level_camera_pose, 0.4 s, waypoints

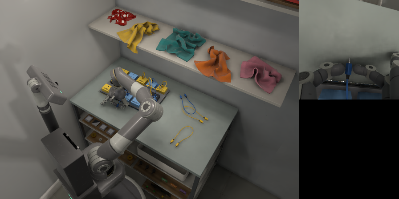R -217 1371 1175, -9 99 -7, -90 -5 43, 17, tips 0 -22 157, 30 105 172, 0 19 160, -30 106 171. Base. Camera 1381, 0 74 67, 100 0 0
R446843544491599493410495543017t500500500i500500500m500500500r500500500 B500500500

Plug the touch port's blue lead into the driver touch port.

R446844545494600494418498557017i500502499r500497501
